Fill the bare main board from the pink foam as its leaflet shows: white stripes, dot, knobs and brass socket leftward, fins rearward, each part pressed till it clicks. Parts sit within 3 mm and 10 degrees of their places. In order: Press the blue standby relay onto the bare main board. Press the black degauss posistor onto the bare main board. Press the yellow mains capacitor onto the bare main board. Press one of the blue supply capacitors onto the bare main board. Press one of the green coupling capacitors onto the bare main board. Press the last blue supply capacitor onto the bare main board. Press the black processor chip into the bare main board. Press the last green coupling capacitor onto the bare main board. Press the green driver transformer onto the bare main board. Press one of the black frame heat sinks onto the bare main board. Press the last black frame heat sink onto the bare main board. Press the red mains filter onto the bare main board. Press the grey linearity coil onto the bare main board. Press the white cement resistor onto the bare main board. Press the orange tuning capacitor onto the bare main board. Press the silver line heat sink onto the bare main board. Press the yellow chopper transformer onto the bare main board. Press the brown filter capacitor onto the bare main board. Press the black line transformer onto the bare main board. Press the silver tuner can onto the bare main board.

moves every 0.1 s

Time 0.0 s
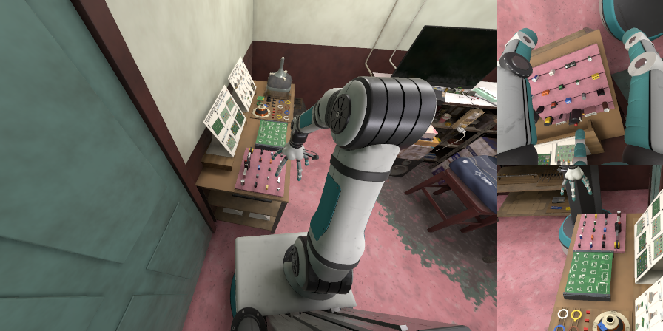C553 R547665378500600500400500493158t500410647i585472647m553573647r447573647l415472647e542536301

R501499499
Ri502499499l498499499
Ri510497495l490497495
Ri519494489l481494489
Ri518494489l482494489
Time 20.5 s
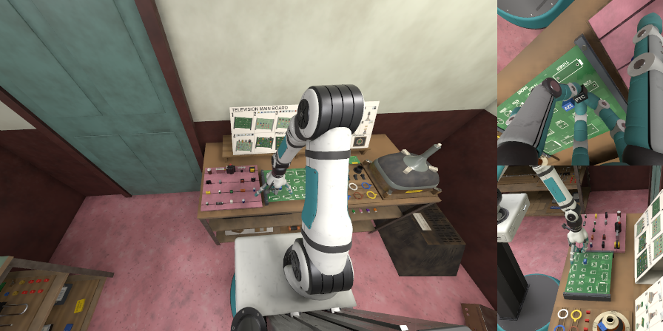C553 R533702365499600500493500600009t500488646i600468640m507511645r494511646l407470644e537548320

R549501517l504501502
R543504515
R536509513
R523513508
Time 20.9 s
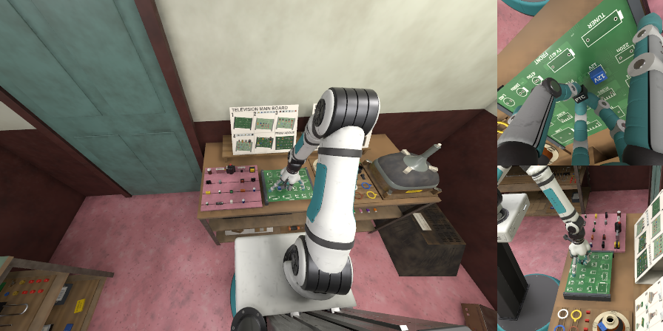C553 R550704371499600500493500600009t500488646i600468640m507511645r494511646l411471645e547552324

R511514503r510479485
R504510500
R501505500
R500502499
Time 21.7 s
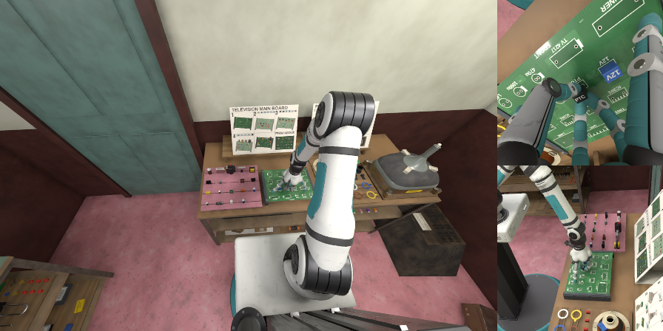C553 R554709373500600500493500600009t500488646i600468640m507511645r493511646l411471645e548556327

R501502499500496500500
R500503499
R500504499m491482487r509479485
R500505499
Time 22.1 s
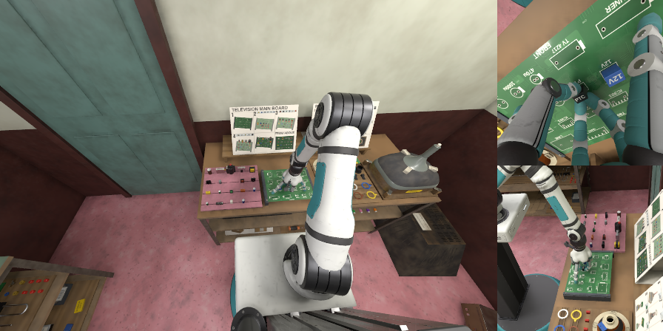C553 R554711373500600500490500599009t500488646i600468640m507511645r493510646l411471645e549557328

R501505499
R501506499
R501507499
R500507499
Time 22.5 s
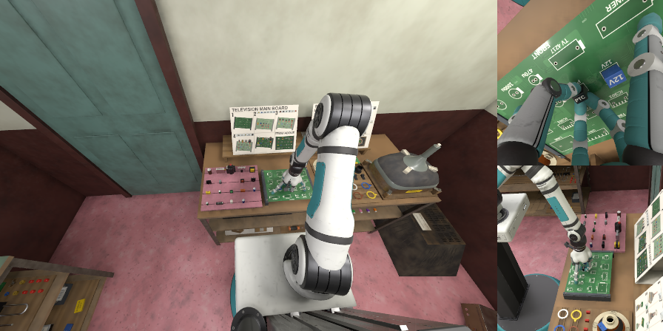C553 R554712373500600500490500599008t500488646i600468640m507511645r493510646l411471645e549558330

Rm489484488r512482486
R501502499
R501498499
R501497499
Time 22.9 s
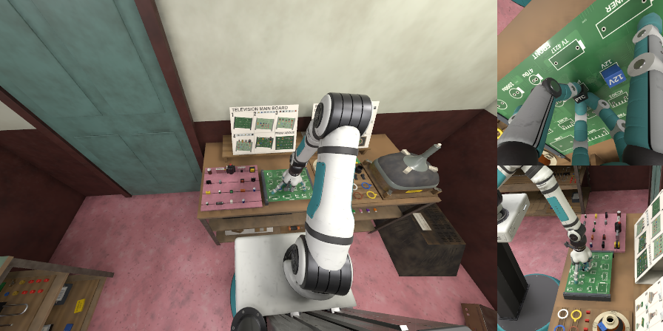C553 R554711373500600500490500600009t500488646i600468640m507511645r494511646l411471645e549557329

hold
R501498499501500500500
hold
hold
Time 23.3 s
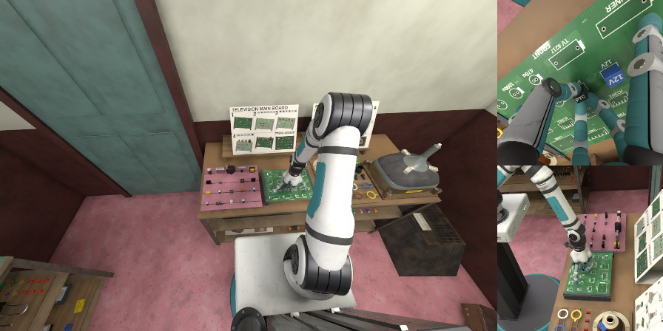C553 R554711373500600500490500600009t500488646i600468640m507511645r494511646l411471645e549557328

R501497499t500518489m491487491r509485490
Rt500506497m497495497r503495497
R501497499t500499500m500500499r500500499
R501496499m500500499r500500499
R501494499t500500499m500500499r500500499
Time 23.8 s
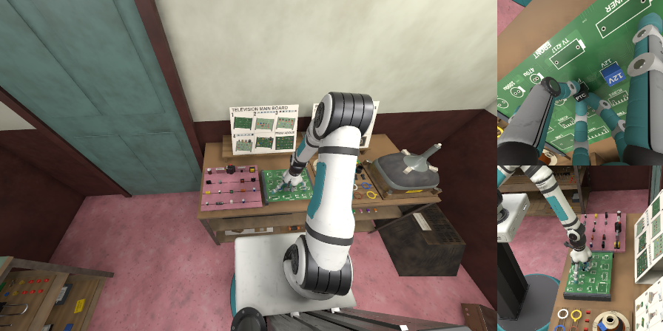C553 R555711373500600500490500600013t500486646i600468640m508513646r493513646l411471645e549557328

R500491499t500500499r499500499
R497487499t500498500m502502500r498502500
R492484499t500493500i504499497m505505500r495506500l492497496
R480486498i508497493r495505501l487496492
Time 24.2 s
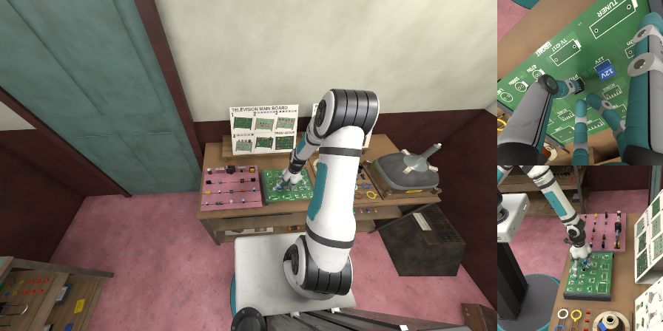C553 R552705373500600500490500600021t500482646i601468639m510516645r490516646l408470644e547553325

R467491498m503503501l487496492
R455495498l487496491
R449498497i506498495l489497492
R446500496500501500500i505498496l491497493
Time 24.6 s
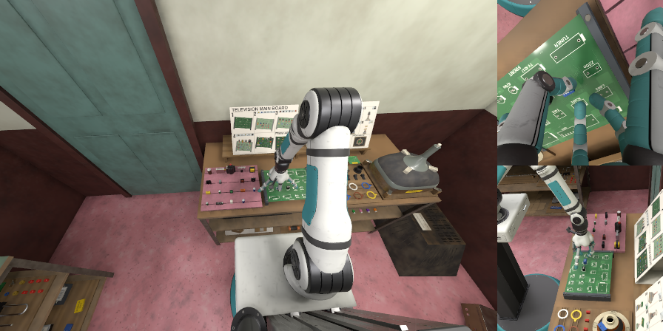C553 R533703372500600500490500600027t500479646i604466637m512518646r488518647l392465634e537551323

R446500497i510497491l494498495
R446499497t500499500i508497493
R446499497l498499498
R447499497
